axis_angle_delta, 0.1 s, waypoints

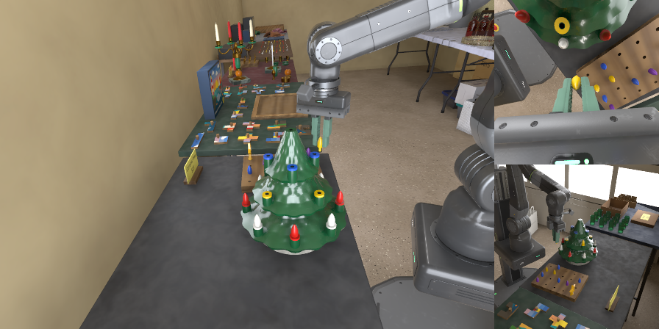R 421 20 170, 0 -1 -100, 99 -15 0, 13. Base. Camera 300 649 478, 40 -77 -50, -90 -42 -9

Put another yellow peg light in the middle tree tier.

position: -0.5 6.3 2.7; rotation: 0.02 0.01 -1.00 15.4; gripper: 0.0
base: 0.0 0.0 0.0
